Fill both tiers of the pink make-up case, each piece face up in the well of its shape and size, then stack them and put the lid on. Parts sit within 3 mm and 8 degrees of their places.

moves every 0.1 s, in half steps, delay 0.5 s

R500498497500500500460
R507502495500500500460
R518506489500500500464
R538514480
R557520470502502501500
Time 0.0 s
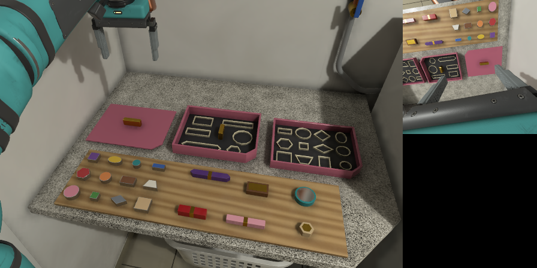C542 R458589419500600500401500512110

R578528462
R596536453500502500500
R608542448500502497500
R614546445500504497500
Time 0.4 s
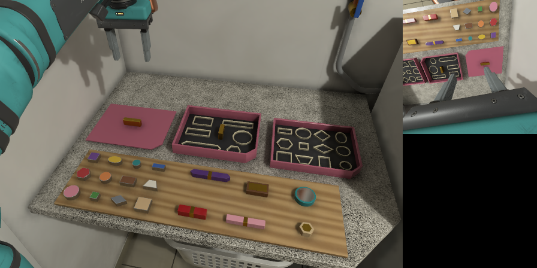C542 R461590417500600500401500512064

R614548445
R614548445
R614548445500502500500
R614550445
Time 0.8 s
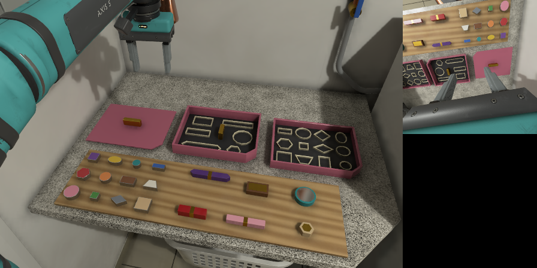C542 R476596411499600500401499514064

R612550444498504499500
R611552445
R611552445500504497500
R611556448
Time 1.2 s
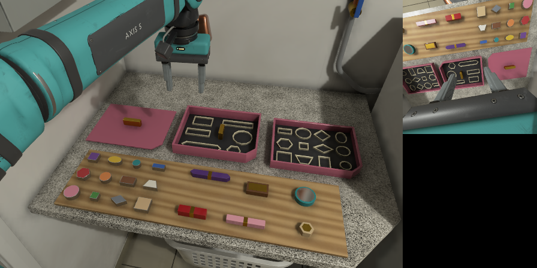C542 R495605402499600500401499515064

R610556447
R610558447498502499500
R608560448498504499500
R607564450
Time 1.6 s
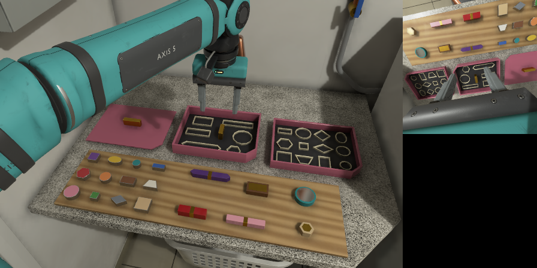C542 R514614392499600500401499517064

R604566450
R601570450500502497500
R597576452
R595584455500504497500
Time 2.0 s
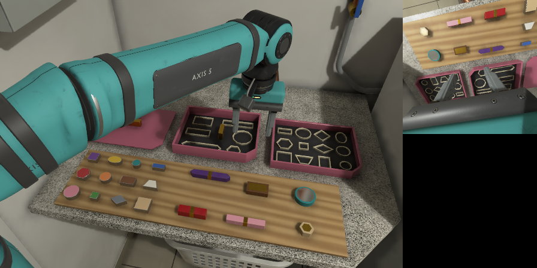C542 R533624384499600500402499519064

R581586461
R564582468
R540570479498502499500
R522554487
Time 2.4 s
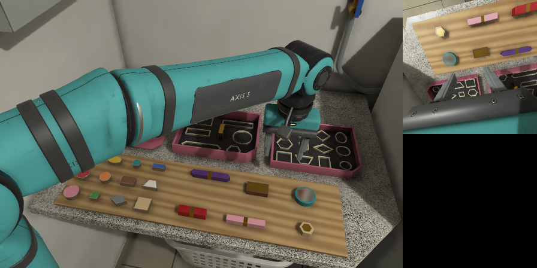C542 R551636375499600500402499520064

R510534495
hold
R498504499
hold
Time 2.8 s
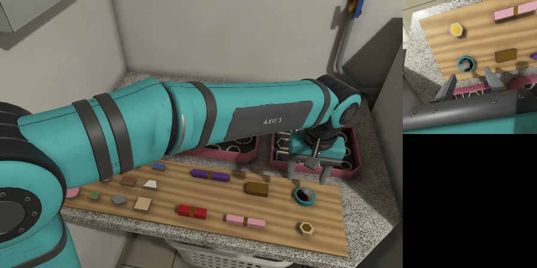C542 R563650370500600500402500522064

hold
hold
hold
R498496499
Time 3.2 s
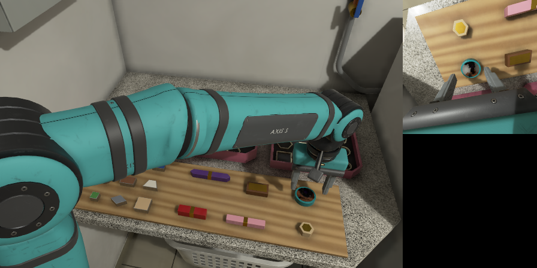C542 R565655369500600500402500522064

R497494497
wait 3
R497500497
R496512499
R494526498
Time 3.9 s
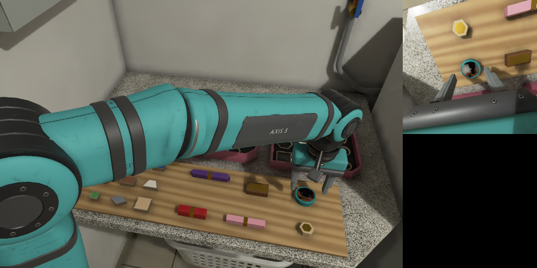C542 R564655369500600500402500522064

R496534499
R496532499
R498522499
R497514497
R498506499
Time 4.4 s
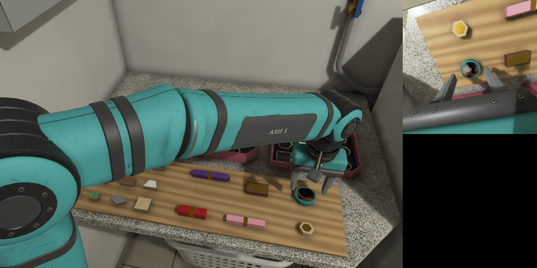C542 R564656369500600500402500522064

hold
hold
R498496499502500501479
hold
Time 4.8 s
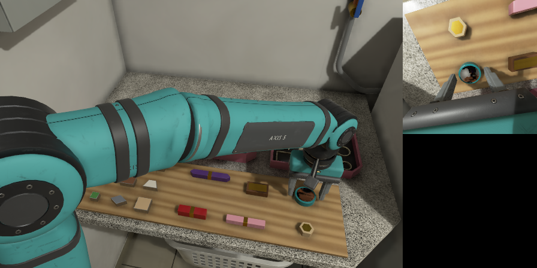C542 R564661369500600500402500522064

hold
R498498499
R498496499
R498482499
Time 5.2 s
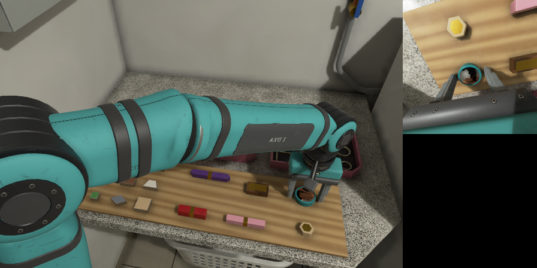C542 R564662369500600500402500522064

R497466500
R492448509
R482440524
R467444553
R450456579
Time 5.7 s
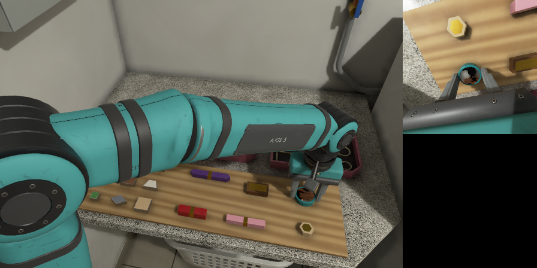C542 R564662369499600500402499522051

R440474597
R437486604
R435494605
R435498605
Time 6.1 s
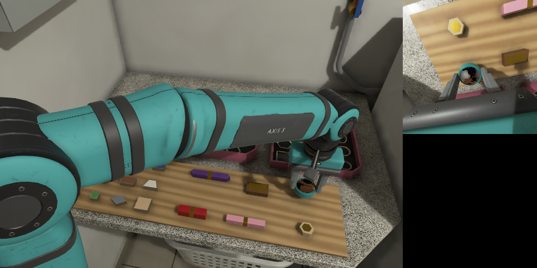C542 R561653373500600500402500522051

R435498605
R434496607
R434498607
R435500605
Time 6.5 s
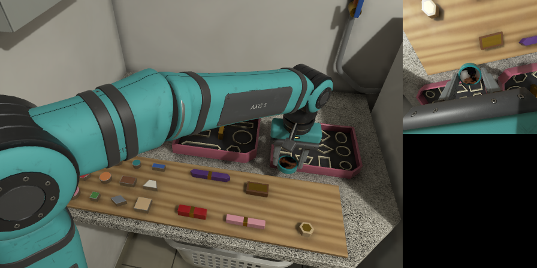C542 R552650390500600500402500522051

R442502595
R451504582
R463508558
R474510539
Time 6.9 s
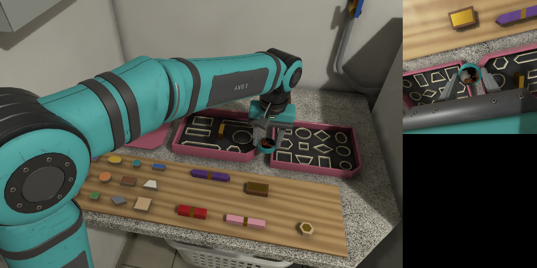C542 R541650408500600500402500522051

R487506518
R493504508
hold
hold
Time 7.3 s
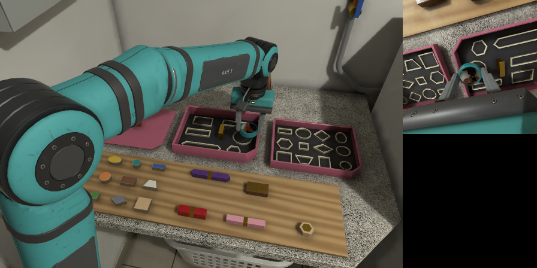C542 R532651423500600500402500522051

hold
R497508497
R497520497
R497530497
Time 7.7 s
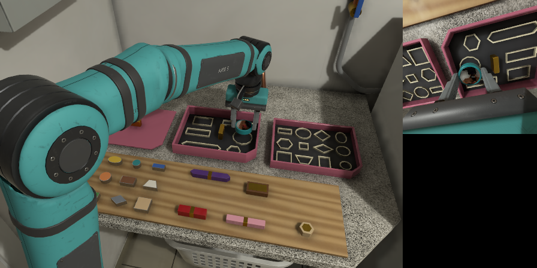C542 R531652426499600500402499522051

R497528497
R497524497
R497520497
R498516499
R498514499
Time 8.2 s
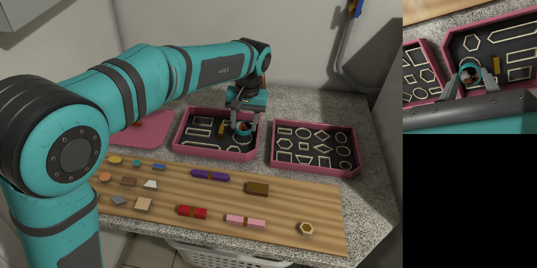C542 R530655426499600500402499522051

R498510499
R498508499
hold
hold
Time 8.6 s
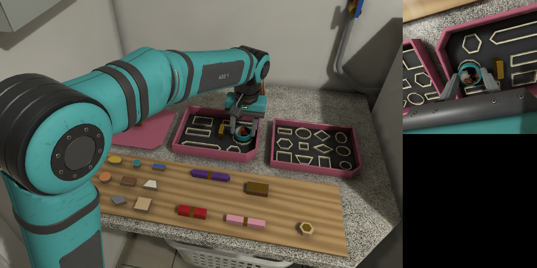C542 R530659426499600500402499522051

hold
R498500499500500500510
R498500499500500500507
hold
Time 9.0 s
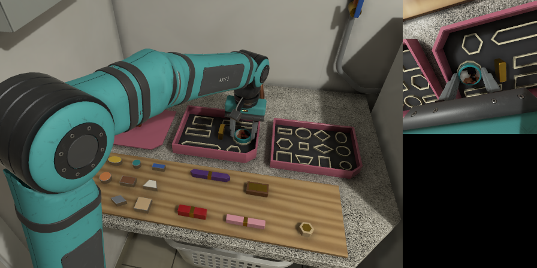C542 R530662426499600500402499522051

hold
R497490497
R497482497
R498468499
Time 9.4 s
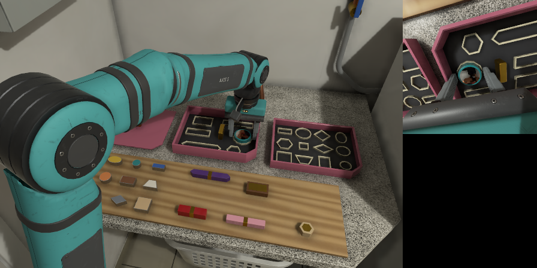C542 R530662426500600500402499522057

R498456499
R487452494
R466456484
R438468471
R413480460
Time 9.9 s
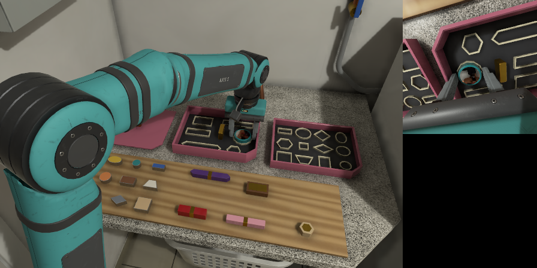C542 R530661426499600500402499522058

R396488450500500500491
R387494447
R385496446
R385498446500500500500
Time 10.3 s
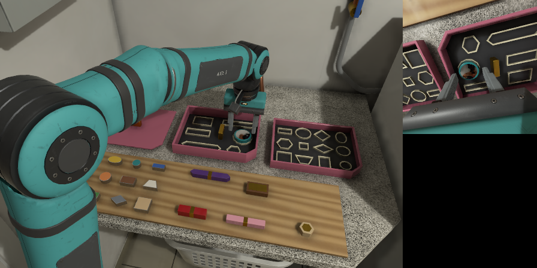C542 R527654424499600500402499522058

R385498446
R387498445
R387498445
R385500446
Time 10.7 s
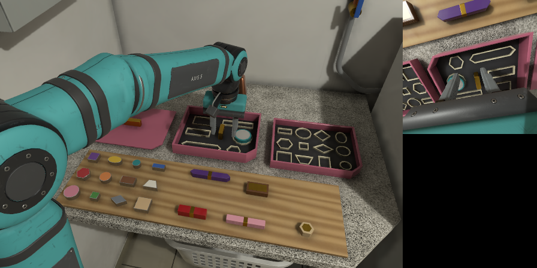C542 R510652416500600500402500522049

R393502450
R406506456
R428512464
R450518475
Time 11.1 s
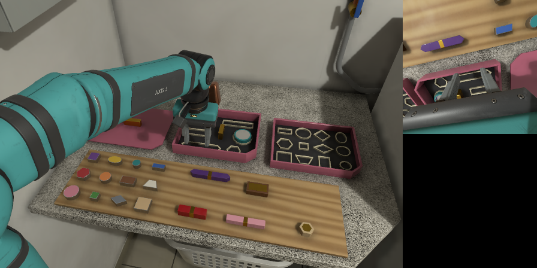C542 R491652408500600500402500522049

R471516485
hold
hold
hold
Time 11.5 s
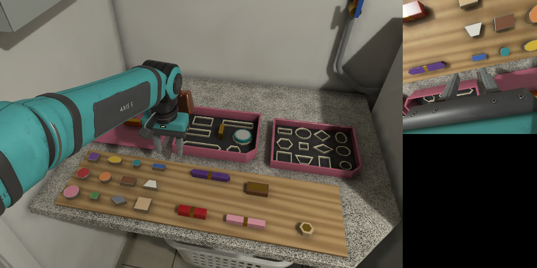C542 R473653399501600500402500522049

hold
hold
R501498498
hold
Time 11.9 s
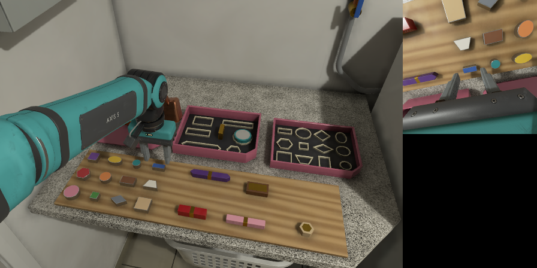C542 R468655397500600500402500522049

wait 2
R500514500
R498528499500498500500
R498536499
R500532497
R500522497
R501512498
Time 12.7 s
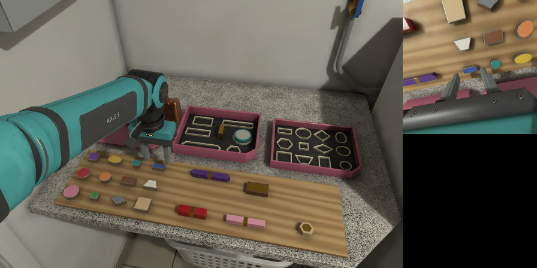C542 R468656397500600500402500522049

hold
hold
R498500499
R498500499500500500479
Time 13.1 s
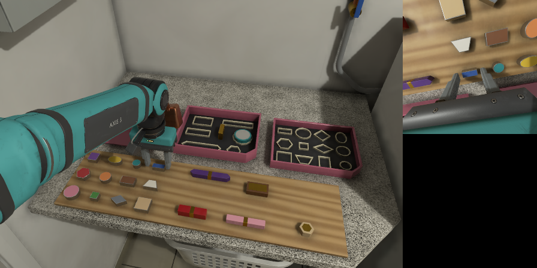C542 R468662397500600500402500521049

hold
hold
hold
R500490497
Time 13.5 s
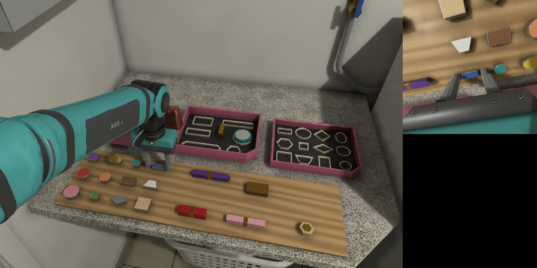C542 R469662397500600500402500521049

R500474497500500500492
R507456501
R520442507
R547442516
R577452527
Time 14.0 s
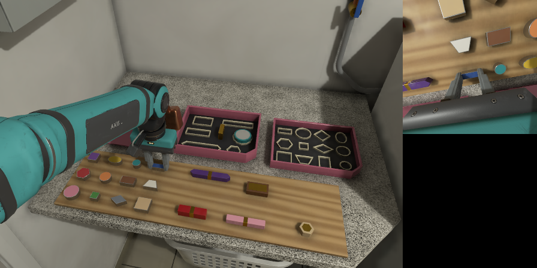C542 R468662397500600500402500521035

R605468538
R618482544
R622492545
R624496543
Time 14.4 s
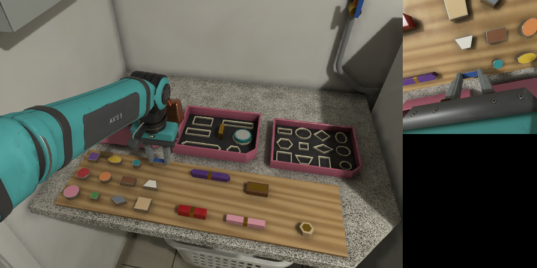C542 R472654398500600500402500521035

R624498543
R625498545
R624498546
R622498545
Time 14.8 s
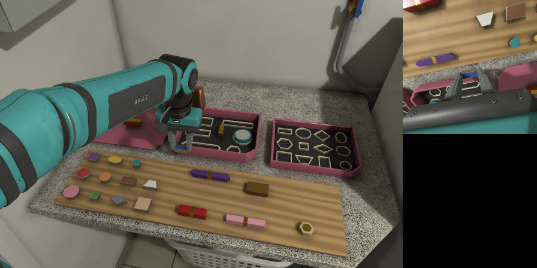C542 R487650404499600500402499521035

R622498545
R622498545
R622498545
R621498544
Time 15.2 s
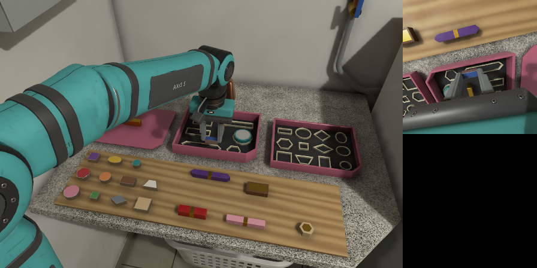C542 R512650413499600500402499521035

R621500544501502498500
R621500544
R615506541
R601514537
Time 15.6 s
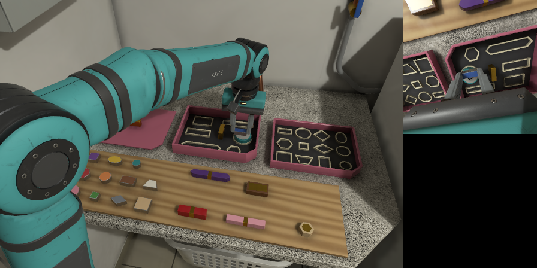C542 R533650421499600500402499521035

R574522527
R547526516
R523520507
hold
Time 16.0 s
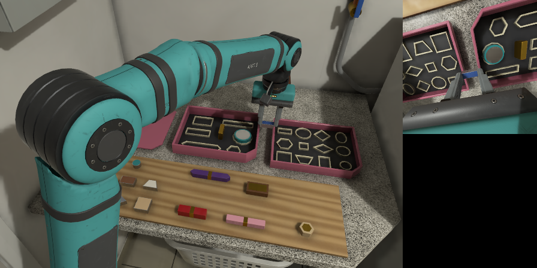C542 R554651429499600500403499522035

R500502500
hold
hold
hold
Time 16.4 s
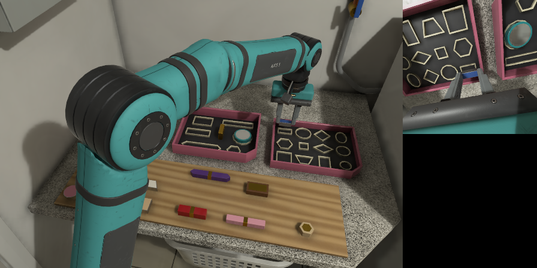C542 R564655433499600500403499522035

hold
hold
R496496499
hold
hold
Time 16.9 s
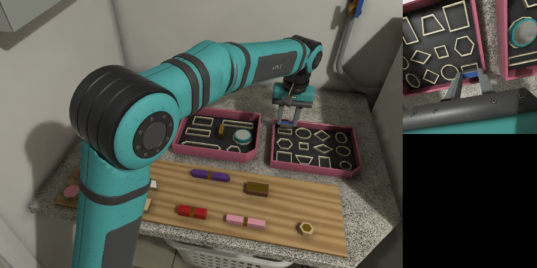C542 R565656433500600500402500522035

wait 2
R498508499
R500518497
R500524497
R498522499
R498518499
R498514499
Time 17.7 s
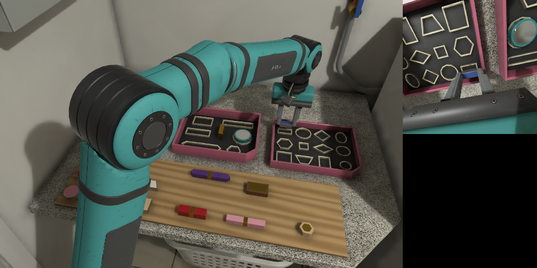C542 R564656433500600500402500522035

R498510499
R498508499
hold
hold
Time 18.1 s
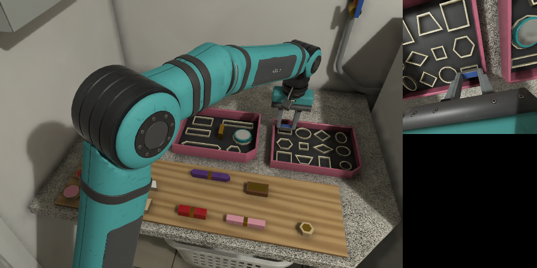C542 R564660433500600500402500522035

R498498499
hold
hold
hold
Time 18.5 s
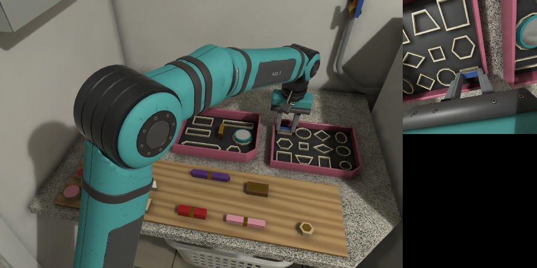C542 R564662433500600500402500522035

R498496499
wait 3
R498496499500500500510
R498496499500500500505
hold
R497488497
R497472497
R496462483501496498500
R496460459501492498500
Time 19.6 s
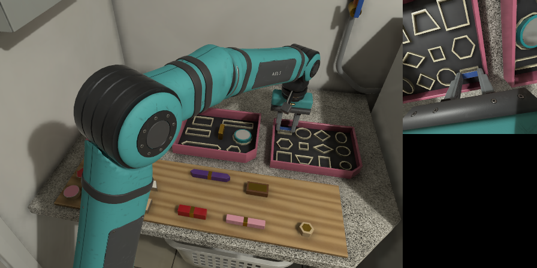C542 R565662433500600500402500522043

R494468424500486500500
R492478393500482500500
R491488373498480499500
R489494366498478499500
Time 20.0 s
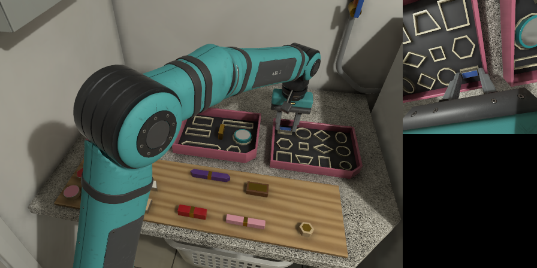C542 R564660433500600500402499522040

R489496363498478499500
R489498363500478500500
R489498363500478500500
R490498365500478500500
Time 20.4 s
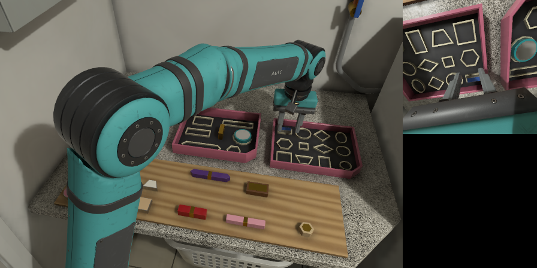C542 R564655420500600501401500514040

R490498365498478499500
R490496365498476499500
R489496363497476500500
R489496363499478502500
